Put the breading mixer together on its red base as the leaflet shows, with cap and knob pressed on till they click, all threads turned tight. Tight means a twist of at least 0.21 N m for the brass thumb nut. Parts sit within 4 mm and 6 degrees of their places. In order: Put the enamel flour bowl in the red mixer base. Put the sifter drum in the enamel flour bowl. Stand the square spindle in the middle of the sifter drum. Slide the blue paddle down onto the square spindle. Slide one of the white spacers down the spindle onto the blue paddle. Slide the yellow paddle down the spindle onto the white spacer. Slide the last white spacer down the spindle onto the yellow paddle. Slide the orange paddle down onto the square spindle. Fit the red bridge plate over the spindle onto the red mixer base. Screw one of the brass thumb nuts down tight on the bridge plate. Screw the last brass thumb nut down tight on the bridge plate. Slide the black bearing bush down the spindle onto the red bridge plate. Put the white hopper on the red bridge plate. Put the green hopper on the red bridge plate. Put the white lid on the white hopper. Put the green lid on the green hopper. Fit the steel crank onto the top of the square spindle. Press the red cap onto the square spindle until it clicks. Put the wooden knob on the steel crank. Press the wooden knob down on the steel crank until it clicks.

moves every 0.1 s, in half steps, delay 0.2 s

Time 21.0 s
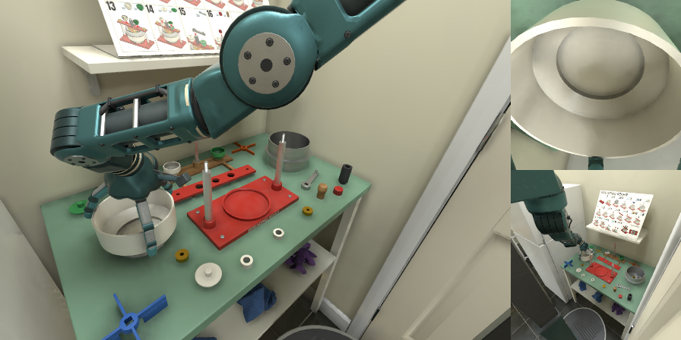C532 R443592344484598508461501408148t500406647i578545649m421546649e504507320

R501502501t500504503
Rt500499500i497499501m499501500
Rt500510503i482489507m516491506
Rt500524506i464479509m534480509
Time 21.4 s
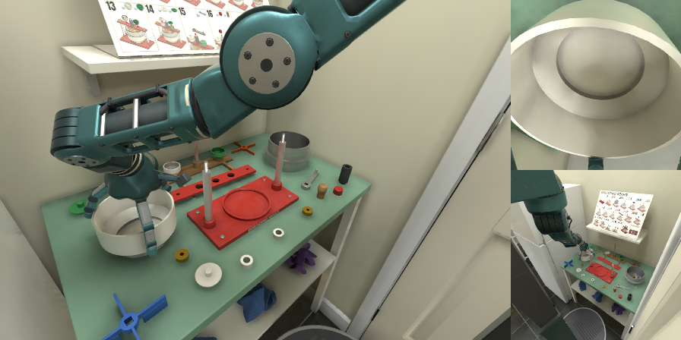C532 R443593345485598508461502408148t500409649i579545649m420546647e504507320

Rt500535507i453473506m547473507
R499498501m546473506
R499484501
R500466506i457476505m543475507
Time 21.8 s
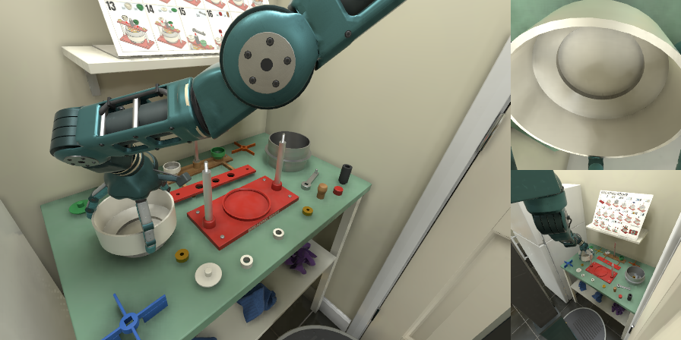C532 R443592344485599508461502408148t500416650i572541651m425543649e504507320

R505452526503500500500i457476505
R514446545504500499500
R522450568506500497500
R529458587507502499500i457477505m544474506
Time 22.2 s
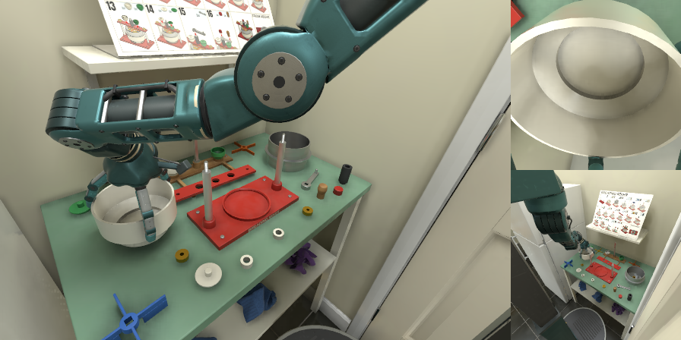C532 R444582351486598510461504408148t500415650i572541651m425543649e509512322

R540474592506502500500i457477505m544474506
R550486591506502503500t499530506i457477505m544474506
R561494585t499530506i457477505m544474506
R571496578504500504500t499530506i457477505m544474506
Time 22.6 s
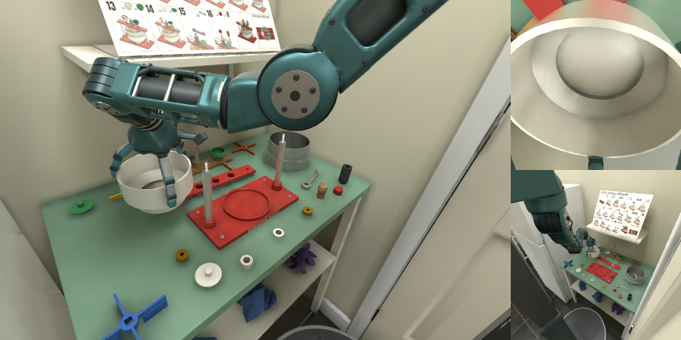C532 R452578368485598513460507408148t500415650i572541651m425543649e517517329

R581500563501500504500t499530506i457477505m544473506
R590506543t499530506i457478504m544473506
R597512516499500501500t499530506i457478504m544473506
R600514494497500500500t499530506i457478505m544473506
